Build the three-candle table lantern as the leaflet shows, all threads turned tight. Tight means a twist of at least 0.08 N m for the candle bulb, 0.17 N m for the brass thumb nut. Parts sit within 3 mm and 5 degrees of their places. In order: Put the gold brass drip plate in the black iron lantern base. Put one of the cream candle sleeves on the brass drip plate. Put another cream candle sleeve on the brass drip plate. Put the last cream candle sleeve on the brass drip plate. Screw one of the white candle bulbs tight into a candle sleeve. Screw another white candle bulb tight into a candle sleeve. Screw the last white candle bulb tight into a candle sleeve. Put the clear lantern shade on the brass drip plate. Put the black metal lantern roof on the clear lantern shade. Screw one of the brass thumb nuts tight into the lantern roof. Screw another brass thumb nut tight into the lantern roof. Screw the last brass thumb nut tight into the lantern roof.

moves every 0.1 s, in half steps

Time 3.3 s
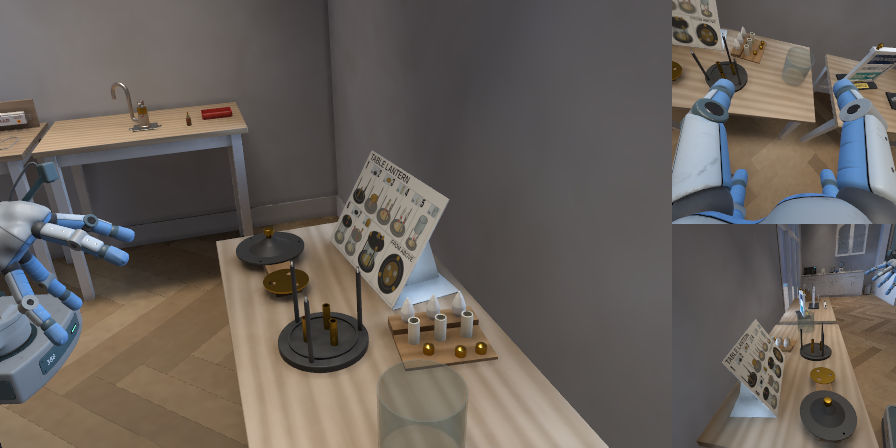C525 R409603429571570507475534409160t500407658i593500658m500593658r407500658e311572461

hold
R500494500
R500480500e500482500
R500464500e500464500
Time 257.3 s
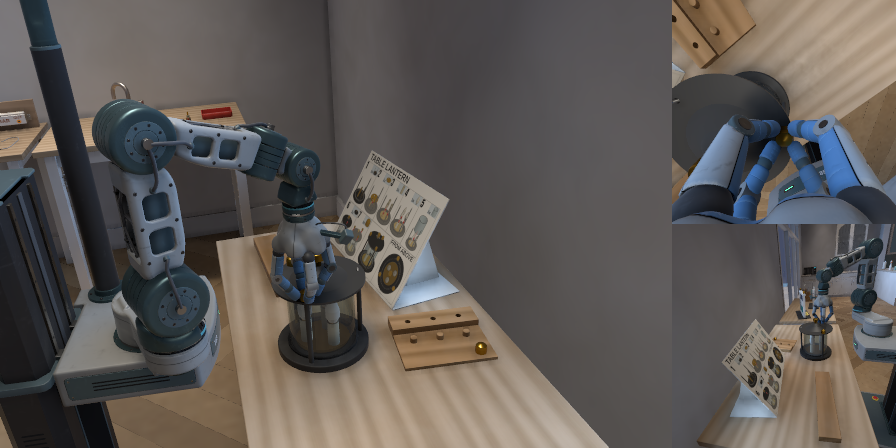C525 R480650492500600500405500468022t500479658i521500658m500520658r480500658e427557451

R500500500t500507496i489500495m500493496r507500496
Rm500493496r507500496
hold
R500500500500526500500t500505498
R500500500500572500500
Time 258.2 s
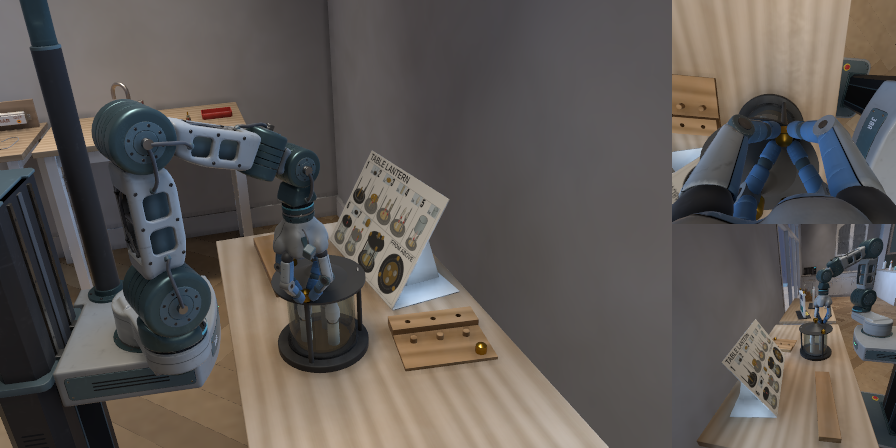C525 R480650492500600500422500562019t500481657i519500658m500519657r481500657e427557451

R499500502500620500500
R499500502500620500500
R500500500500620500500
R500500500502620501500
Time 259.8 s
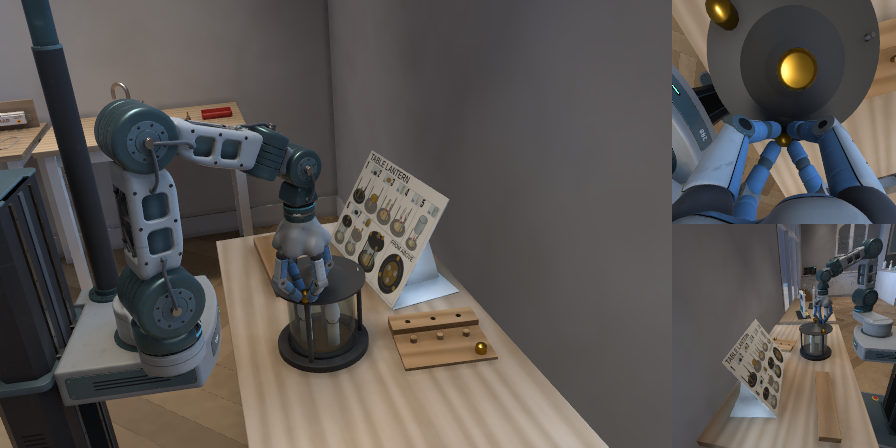C525 R480650492500600500550500414019t500482657i519500658m500519657r481500657e427557451

R498500499501620498500
R502502501500618500500
R500500500500620500500
R500502500500620500500
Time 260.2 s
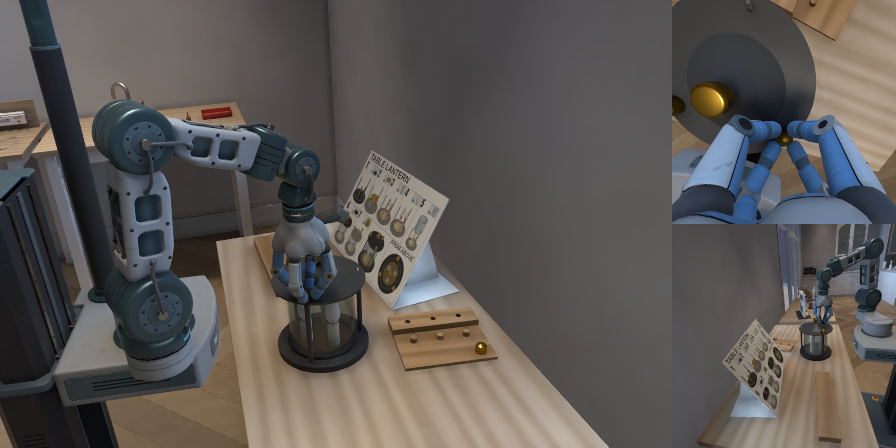C525 R480650492500600500466500406018t500482657i519500658m500519657r481500657e427557452

R500502500500594500500
R500500500500548500500
hold
Rt500506497i488499495m501491496r508499496
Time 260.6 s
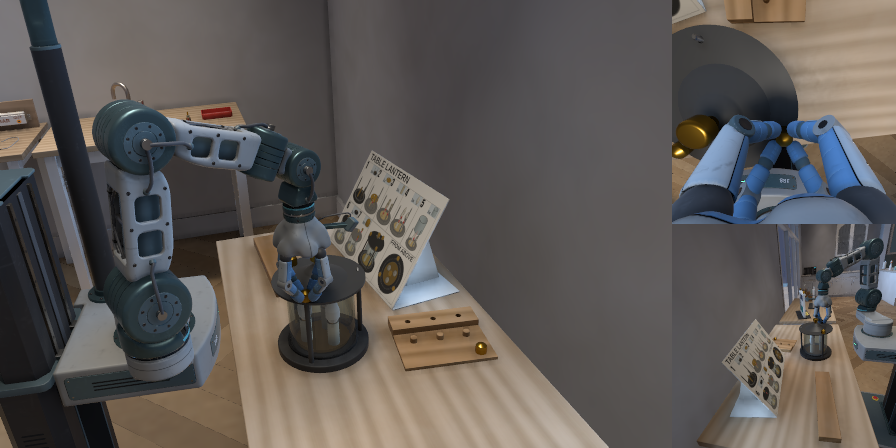C525 R480650492500600500438500422019t500482657i519500658m500519657r481500657e427557452

Rt500505498i490499496m501493497r506499497
Rt500502499i495500498m500496499r503500499
Rt500501500i500500499m500499500r501500500
Rt500498500i502500500m500502500r498500500
Rt500496500i504500500m500504500r496500500
Rt500494500i506500500m500506500r494500500
Ri505500499m500506500r494500500
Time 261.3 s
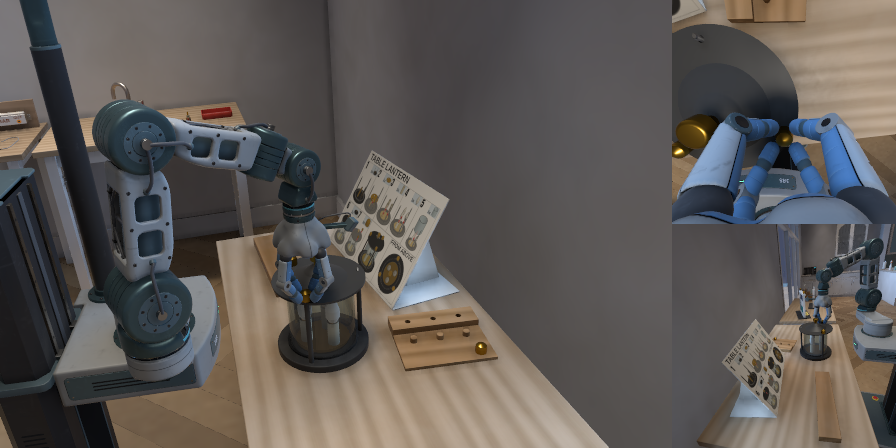C525 R480650492500600500438500421029t500476658i524500658m500524657r477500657e427557452

Rt500497500i503500499m500502500r497500500
hold
R500500500500474500500
R500500500500428500500
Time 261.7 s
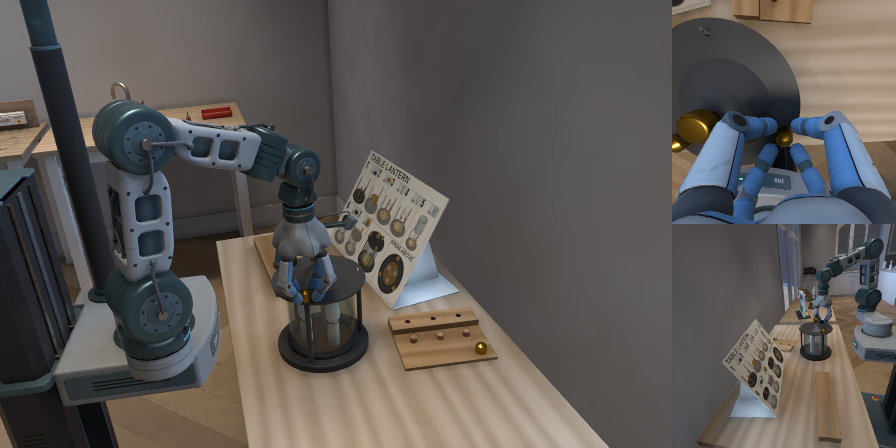C525 R480650492500600500450500413032t500475658i526500657m500525657r474500657e427557452

R500500500500396500500i499500500
R500500500500386500500
R500500500500384500500
R500500500500382500500
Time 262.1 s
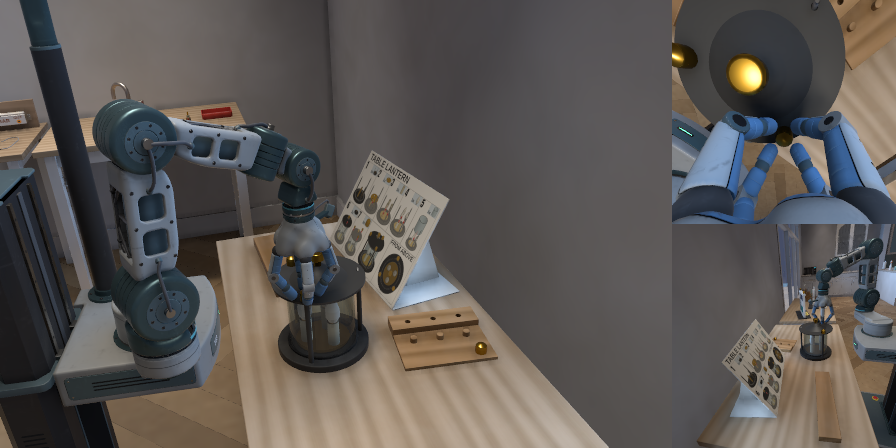C525 R480650492500600500530500405032t500474658i525500657m500525657r474500657e427557452

R500500500500382500500
R500500500500384500500
R500500500500384500500
R500500500500384500500
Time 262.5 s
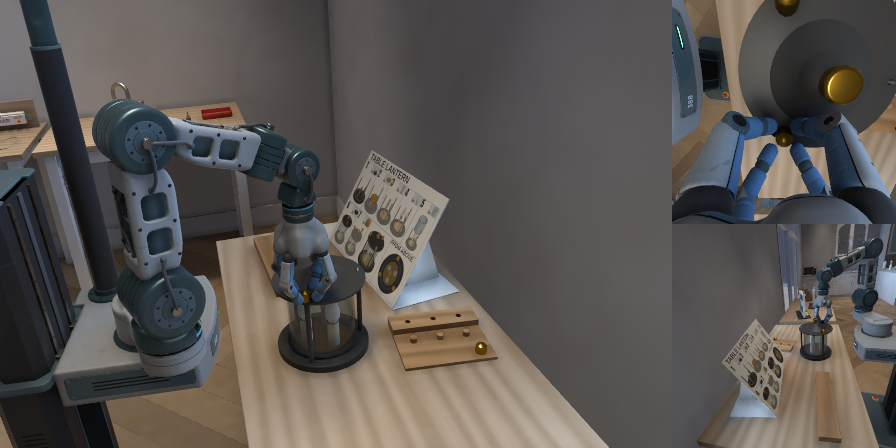C525 R480650492500600500592500460032t500474658i525500657m500525657r474500657e427557451

R500500500500382500500
R500500500500382500500
R500500500500384500500
R500500500500384500500
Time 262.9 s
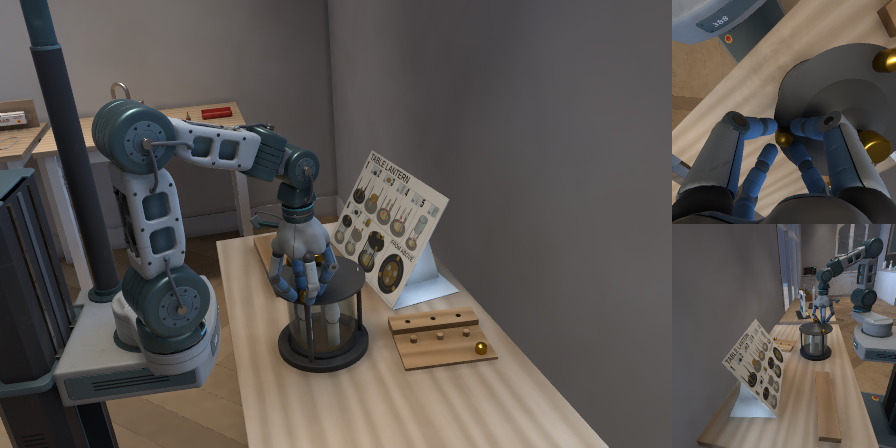C525 R480650492500600500590500544032t500474658i525500657m500525657r474500657e427557451

R500500500500384500500
R500500500500382500500
R500500500498382499500
R500500500498384499500
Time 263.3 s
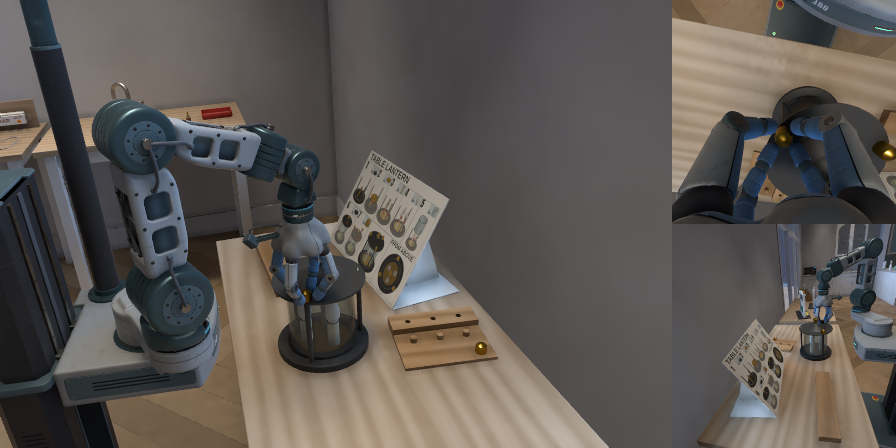C525 R480650492500600500526500597032t500474658i525500657m500525657r474500657e427557451

R500500500500384500500
R500500500500384500500
R500500500500384500500
R500500500500382500500
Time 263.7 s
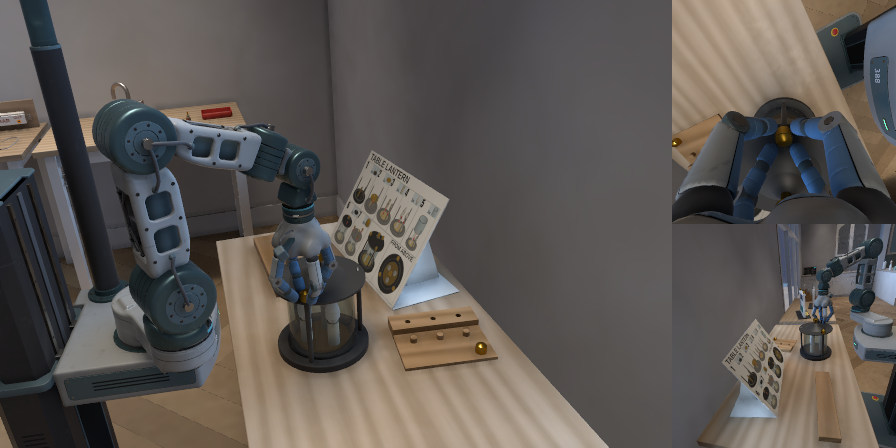C525 R480650492500600500444499583032t500474658i525500657m500525657r474500657e427557451

R500500500500382500500
R499500502500384500500
R499500502501410498500
R500500500501454498500
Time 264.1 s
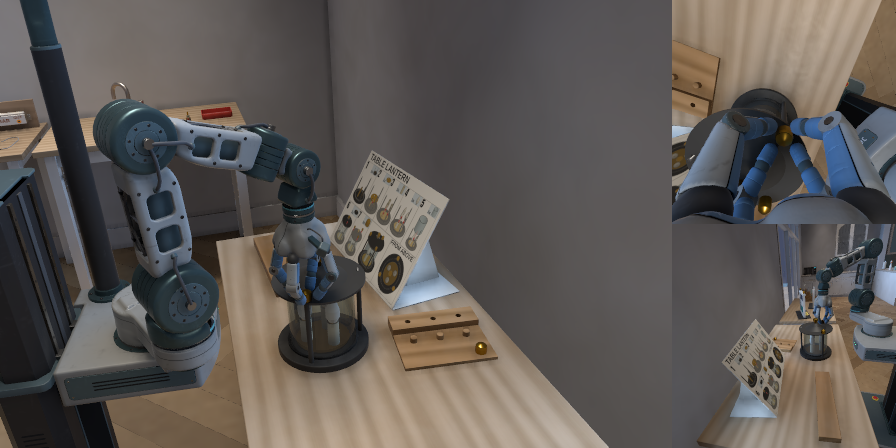C525 R480650492500600501403500525032t500474658i525500657m500525657r474500657e427557451

hold
hold
hold
Rt500505500i496500500m500495500r504500500
hold
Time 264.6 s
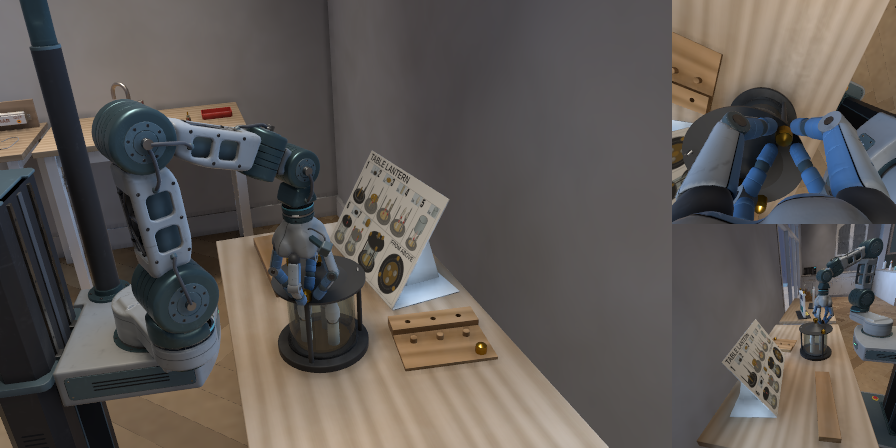C525 R480650492500600501403500524030t500475658i525500657m500524657r475500657e427557451

Rt500505500i496500500r504500500
Rt500505500i496500500m500495500r504500500
Rt500501500i496500500m500495500r504500500
Ri500500501m500500499r504500500
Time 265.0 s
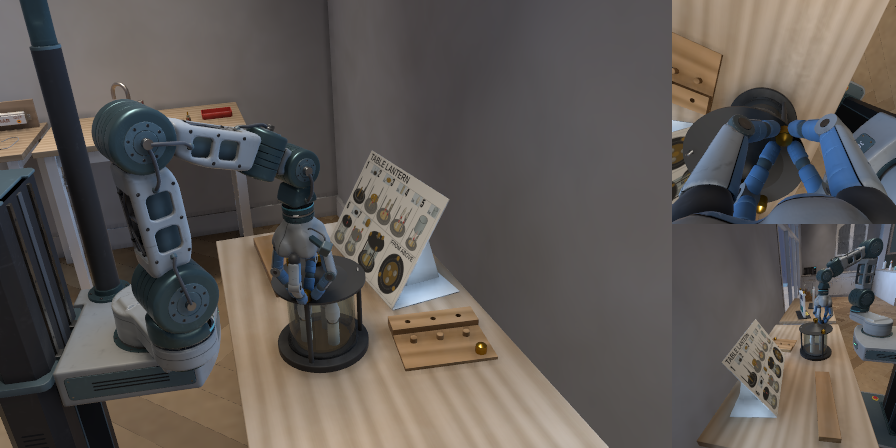C525 R480650492500600501403500524022t500479658i521500658m500520658r480500657e427557451

Rt500503499i498500500m500498499r501500500
Rt500511495i487500493m500487493r511500494
Rt500518491i476500486m500476487r522500487
Ri477500487r521500488
R500500500500524500500t500515492i479500488m500478488
R500500500500570500500
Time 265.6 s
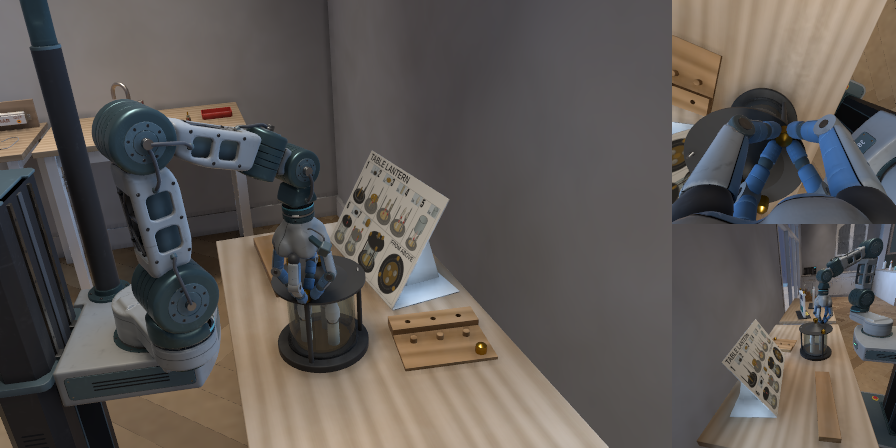C525 R480650492500600501405500530018t500482657i519500657m500518657r482500656e427557451

R500500500500604500500t500516492i478500487m500477487r521500488
R500500500499614502500t500518491i475500485m500474485r523500486
R500500500499616502500t500520489i472500483m500472483r526500484
R500500500500616500500i471500482m500470482r527500483
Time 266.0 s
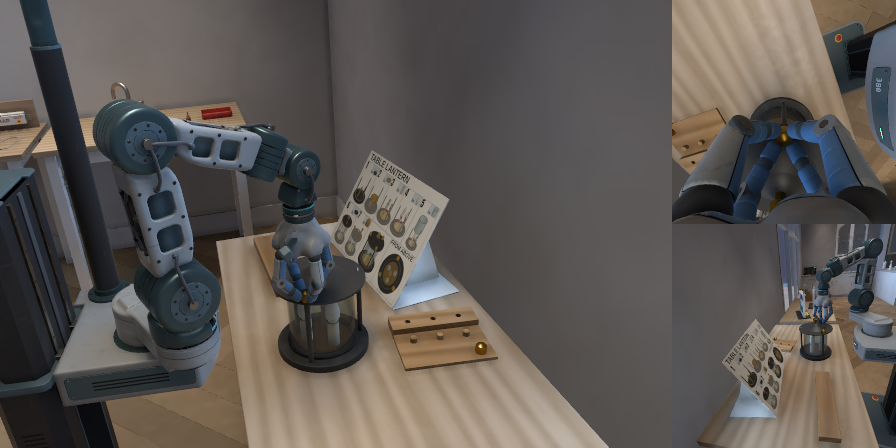C525 R480650492500600500454500589017t500482657i518500657m500518657r482500656e427557451

R500500500500616500500
R500500500500616500500
R500500500500616500500
R500502500500616500500
